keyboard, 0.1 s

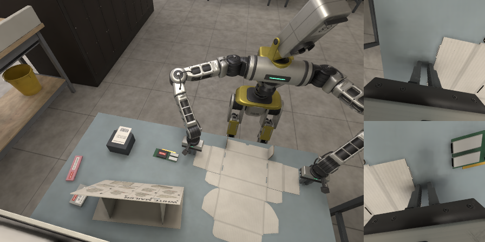R 47 996 536, 0 100 0, -95 0 30, 16. L 623 996 359, 0 100 1, -96 0 29, 16. Base. Camera 1008, -1 79 61, 100 1 0

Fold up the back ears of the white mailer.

R> d2 r1 s2 L> a3 r1 w1 x1
